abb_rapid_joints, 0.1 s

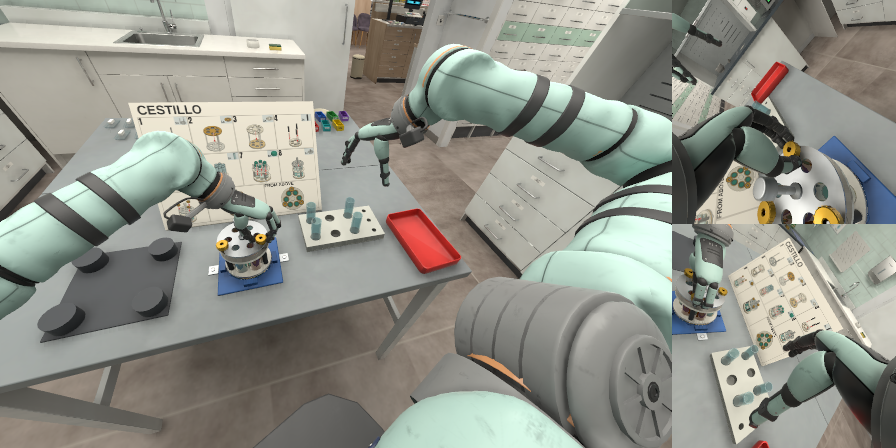R joints 136 119 -111 128 114 -75 48, 412 -362 241, 0 0 -100, 98 18 0, 81, tips 13 -10 103, 20 89 104, 6 90 105. L joints 91 15 -61 66 128 -83 -22, 468 -148 116, 0 0 -100, 35 94 0, 19, tips 12 -25 105, 20 -56 105, 6 -57 105. Torso joints 221. Base. Camera 140 -55 495, 52 -47 -71, -60 -80 9
T_ROB_R: MoveAbsJ [135.6,118.6,-111.2,128.3,113.7,-74.7,47.7], vmax, fine, tool0;
T_ROB_R: g_MoveTo 80.6;
T_ROB_R: Set_thumb [12.7,-10.4,103.3];
T_ROB_R: Set_index [19.8,89.0,104.3];
T_ROB_R: Set_middle [5.6,89.6,105.3];
T_ROB_L: MoveAbsJ [91.4,14.8,-61.5,66.2,127.7,-83.3,-22.0], vmax, fine, tool0;
T_ROB_L: g_MoveTo 19.0;
T_ROB_L: Set_thumb [12.5,-24.8,104.6];
T_ROB_L: Set_index [20.1,-56.2,105.5];
T_ROB_L: Set_middle [5.8,-56.7,105.1];
Set_torso [220.7];
Set_base [0.0,0.0,0.0];

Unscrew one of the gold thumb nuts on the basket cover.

T_ROB_R: MoveAbsJ [135.6,118.7,-111.2,128.3,113.7,-74.8,47.8], vmax, fine, tool0;
T_ROB_R: Set_thumb [12.6,-10.3,103.3];
T_ROB_R: Set_middle [5.0,89.6,105.3];
T_ROB_L: MoveAbsJ [92.0,19.7,-65.7,76.6,115.8,-71.7,-3.4], vmax, fine, tool0;
T_ROB_L: g_MoveTo 2.7;
T_ROB_L: Set_thumb [13.4,-29.2,103.0];
T_ROB_L: Set_index [19.6,-51.5,104.5];
T_ROB_L: Set_middle [5.3,-53.7,104.5];
